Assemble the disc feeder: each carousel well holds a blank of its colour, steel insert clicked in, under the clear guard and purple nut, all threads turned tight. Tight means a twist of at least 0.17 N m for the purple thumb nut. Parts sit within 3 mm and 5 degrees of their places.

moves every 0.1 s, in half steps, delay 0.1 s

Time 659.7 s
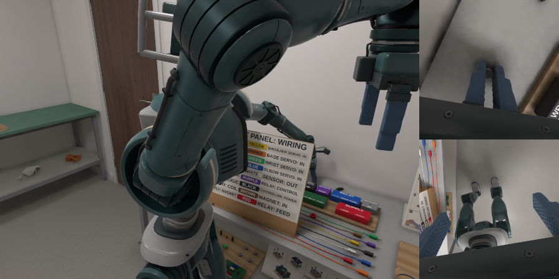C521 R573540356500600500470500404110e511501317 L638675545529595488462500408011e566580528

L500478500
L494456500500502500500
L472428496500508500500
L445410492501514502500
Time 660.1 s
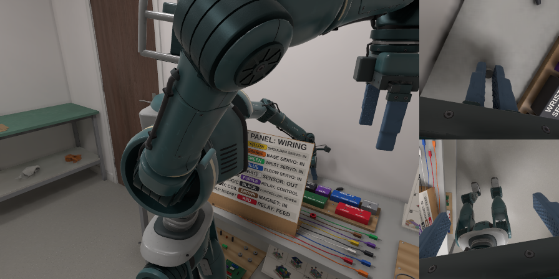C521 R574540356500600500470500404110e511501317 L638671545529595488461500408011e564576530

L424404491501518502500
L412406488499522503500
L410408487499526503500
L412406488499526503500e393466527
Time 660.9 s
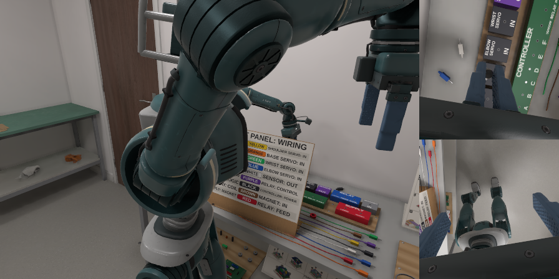C521 R573540356500600500470500404110e511501317 L606632540523595481435501424010e522556546

L419410490498522501500
L428420491498522501500
L447442492498516501500
L467464494498510501500e468502493
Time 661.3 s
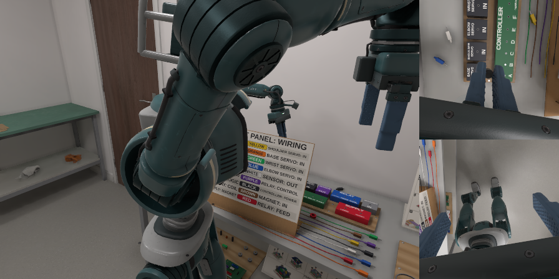C521 R573540356500600500470500404110e511501317 L589613538521595477424501435010e504551544

L484482497498506501500e489502497
L496494499e500502500
hold
hold
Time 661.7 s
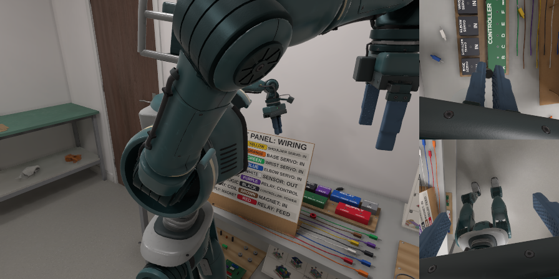C521 R573540356500600500470500404110e511500317 L585608537519595475421500439010e500551543

B500500501
B500500508
B500500520
B500500536
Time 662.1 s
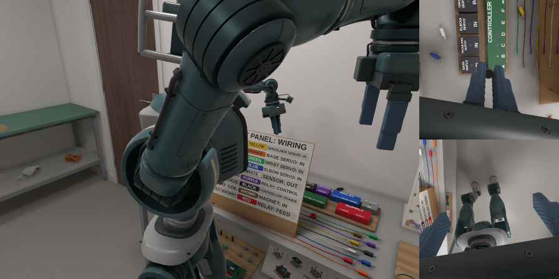C521 R574540357500600501472501404110e511500317 L583608539519595476422500438010e499552543

B500499549
B500499560
B500499568
B501500573
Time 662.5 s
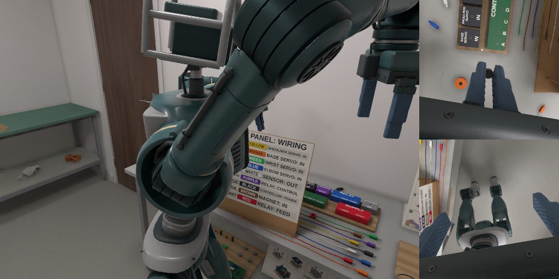C521 R582540370500600500487500401110e524500321 L564608551523595479432500427010e482552543

B501499575
B501499573
B500499567
B500500560
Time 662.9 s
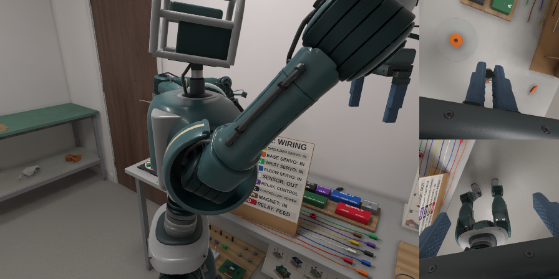C521 R591540391500600500508500400110e545500330 L533608563527595484449500414010e455552538

B500500549
B500500536
B500499521
hold
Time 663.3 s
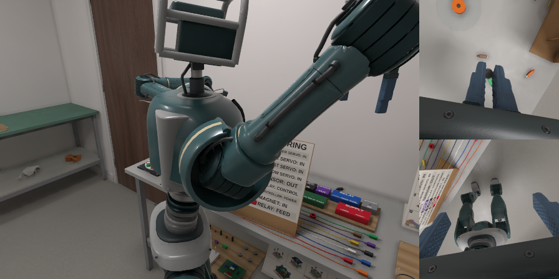C521 R593540404500600500521500402110e557500339 L514608568529595488461500408010e438552531

hold
hold
hold
hold
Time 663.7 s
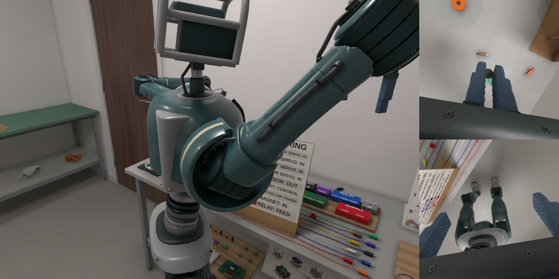C521 R593540404500600500522500402110e558500340 L513608567529595488462500408010e436552530

hold
L513510488497504495500
L528524473494510489500
L547540455490518479500
L562552440487522475500
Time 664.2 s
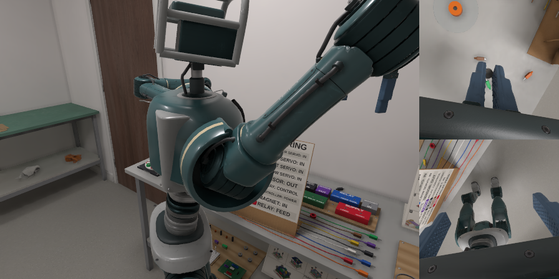C521 R593540404500600500522500402110e558500340 L516610565532594485459500409010e437553531

L572560432484526472500
L575562428484528472500e529540529
L577560429483530474500
L579556427482532478500
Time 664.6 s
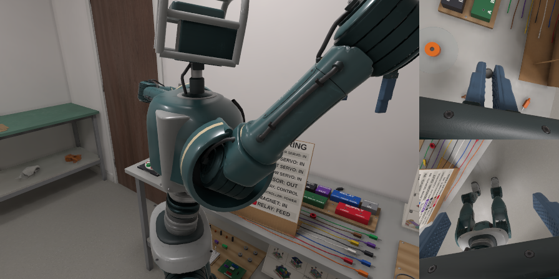C521 R593540404500600501522501402110e558500340 L530622551545584468443500418010e441559535

L579554429483532482500
L581554428485534484500
L584550426488536489500
L586546426491536492500
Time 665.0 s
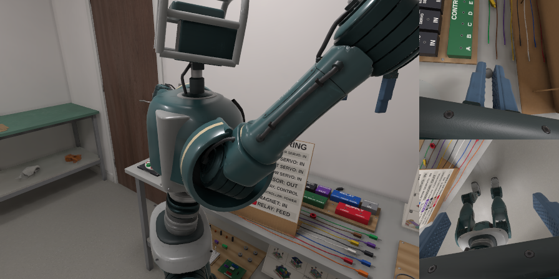C521 R593540404500600500522500402110e558500340 L547634536546572447425500434010e456564545

L586542426495536495500
L586542423498536498500
L588538423504536501500
L589534421509536504500
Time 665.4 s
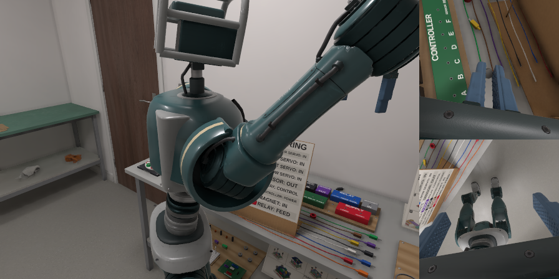C521 R593540404500600500522500402110e558500340 L565644520532567433410500457010e486563553

L589532421515536505500
L589532421521536505500
L586532423526536504500
L587534421530534502500
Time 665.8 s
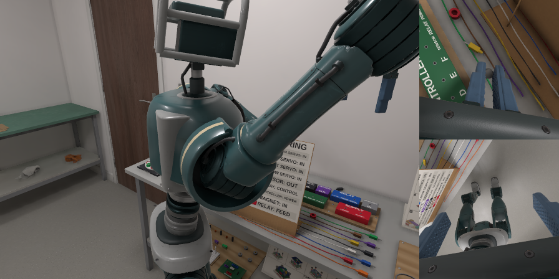C521 R593540404500600500522500402110e558500340 L583651503511574434402499482011e517565548

L584536422533532499500
L582538424535532497500
L576542433536530495500
L565544445534524495500
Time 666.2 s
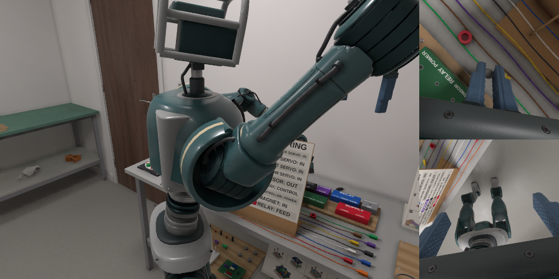C521 R593540404500600500522500402110e558500340 L602659487496588452400500508011e545567530

L545538461524516495500
L525530479513510497500
L510518492507504497500
hold
